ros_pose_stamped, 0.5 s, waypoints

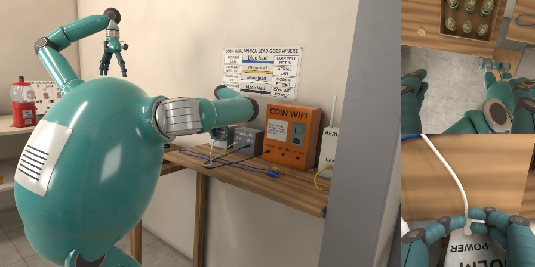R 612 -24 865, 6 4 -100, 10 99 5, 3, tips 0 -11 130, 12 7 131, -12 10 131. L 274 333 1167, 0 0 -100, 0 -100 0, 126, tips 0 75 145, 12 -74 147, -12 -74 147. Base. Camera -534 -771 1209, 78 59 -22, 61 -79 4
right_pose: {position: {x: 0.6116, y: -0.0241, z: 0.8654}, orientation: {x: 0.049, y: 0.998, z: 0.024, w: 0.028}}
right_gripper: {position: 0.0029}
right_thumb: {thumb_x: 0.0000, thumb_y: -0.0114, thumb_z: 0.1302}
right_index: {index_x: 0.0115, index_y: 0.0074, index_z: 0.1311}
right_middle: {middle_x: -0.0115, middle_y: 0.0098, middle_z: 0.1310}
left_pose: {position: {x: 0.2743, y: 0.3333, z: 1.1671}, orientation: {x: -1.000, y: 0.000, z: -0.001, w: 0.000}}
left_gripper: {position: 0.1261}
left_thumb: {thumb_x: 0.0000, thumb_y: 0.0751, thumb_z: 0.1454}
left_index: {index_x: 0.0115, index_y: -0.0741, index_z: 0.1465}
left_middle: {middle_x: -0.0115, middle_y: -0.0741, middle_z: 0.1465}
base: {forward: 0.0000, left: 0.0000, turn_left: 0.000}

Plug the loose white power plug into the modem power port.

right_pose: {position: {x: 0.6264, y: -0.0303, z: 0.8654}, orientation: {x: 0.048, y: 0.998, z: 0.019, w: 0.031}}
right_gripper: {position: 0.0000}
right_thumb: {thumb_x: 0.0000, thumb_y: 0.0118, thumb_z: 0.1097}
right_index: {index_x: 0.0115, index_y: -0.0124, index_z: 0.1161}
right_middle: {middle_x: -0.0115, middle_y: -0.0125, middle_z: 0.1155}
left_pose: {position: {x: 0.2751, y: 0.3328, z: 1.1666}, orientation: {x: -1.000, y: 0.000, z: 0.000, w: 0.000}}
base: {forward: 0.0002, left: 0.0000, turn_left: 0.000}
